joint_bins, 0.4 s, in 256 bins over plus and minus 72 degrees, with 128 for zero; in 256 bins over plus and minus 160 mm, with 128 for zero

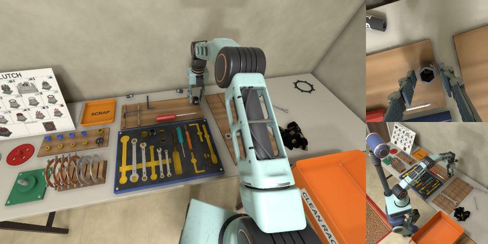R joints -22 63 6 54 -7 63 0, 630 279 48, 0 -1 -100, 47 -88 1, 47. Torso joints 351. Base. Camera -9 157 679, 58 18 -80, 30 -96 0

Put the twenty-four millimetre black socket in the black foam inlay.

128 128 128 128 128 128 128 38 128 128 128 128
